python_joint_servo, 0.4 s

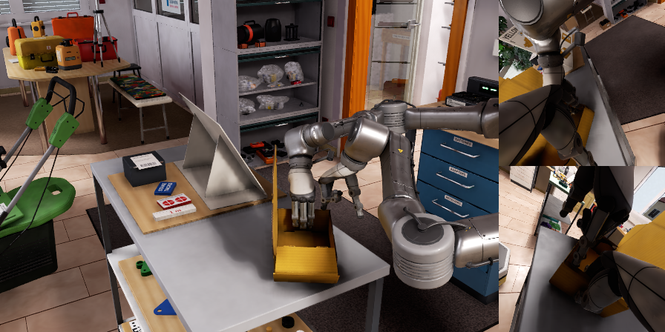R joints 67 48 -58 89 107 -66 -46, 670 -111 30, -1 5 -100, -4 100 5, 3, tips 17 42 133, 25 61 135, 7 62 134, -12 62 130. L joints 73 28 -60 112 60 -88 52, 579 -71 97, -15 12 -98, -76 62 19, 73, tips 9 10 133, 16 -112 134, 7 -47 80, -11 -44 71. Torso joints 660. Base. Camera 664 1046 692, 13 -91 -39, -99 -13 -2
right.servo_j([1.165, 0.829, -1.005, 1.552, 1.874, -1.147, -0.796])
right.gripper.move(0.003)
right.move_thumb(0.017, 0.042, 0.133)
right.move_index(0.025, 0.061, 0.135)
right.move_middle(0.007, 0.062, 0.134)
right.move_ring(-0.012, 0.062, 0.130)
left.servo_j([1.275, 0.493, -1.043, 1.948, 1.055, -1.529, 0.913])
left.gripper.move(0.073)
left.move_thumb(0.009, 0.010, 0.133)
left.move_index(0.016, -0.112, 0.134)
left.move_middle(0.007, -0.047, 0.080)
left.move_ring(-0.011, -0.044, 0.071)
torso.move(0.660)
base.move(0.000, 0.000, 0.000)

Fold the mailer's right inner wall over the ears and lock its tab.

right.servo_j([1.160, 0.824, -1.008, 1.545, 1.871, -1.144, -0.801])
right.gripper.move(0.000)
right.move_thumb(0.014, 0.078, 0.114)
right.move_index(0.021, 0.038, 0.124)
right.move_middle(0.006, 0.052, 0.129)
right.move_ring(-0.011, 0.057, 0.129)
left.servo_j([1.254, 0.490, -1.060, 1.939, 1.032, -1.511, 0.905])
left.move_thumb(0.008, 0.010, 0.133)
left.move_ring(-0.011, -0.044, 0.070)
